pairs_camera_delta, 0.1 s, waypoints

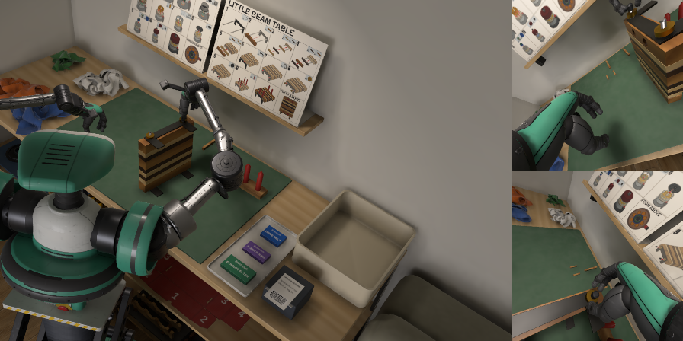R -260 -200 1856, -26 72 65, -6 -68 73, 26, tips 15 26 125, 24 68 126, 7 68 125, -10 40 65, -22 40 58. L -569 -139 1829, -14 73 67, -48 54 -69, 39, tips 15 -20 124, 24 -74 126, 6 -74 125, -10 -40 66, -22 -39 59. Base. Camera 2232, 14 -73 -67

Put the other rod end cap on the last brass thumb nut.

R: position x=+1 y=-11 z=-10 rotation rx=-0.1 ry=-0.5 rz=-0.4 grip=-1 thumb thumb_x=+0 thumb_y=+0 thumb_z=+0 index index_x=+0 index_y=+0 index_z=+0 middle middle_x=+0 middle_y=+0 middle_z=+0 ring ring_x=+0 ring_y=+0 ring_z=+0 little little_x=+1 little_y=+0 little_z=+1 | L: position x=-10 y=-2 z=+10 rotation rx=-0.5 ry=+0.0 rz=-0.2 grip=-8 thumb thumb_x=+0 thumb_y=-5 thumb_z=+0 index index_x=+0 index_y=+3 index_z=+0 middle middle_x=+0 middle_y=+1 middle_z=+0 ring ring_x=+0 ring_y=+0 ring_z=+0 little little_x=+1 little_y=-1 little_z=+0 | base forward=+0 left=+0 turn_left=+0.0
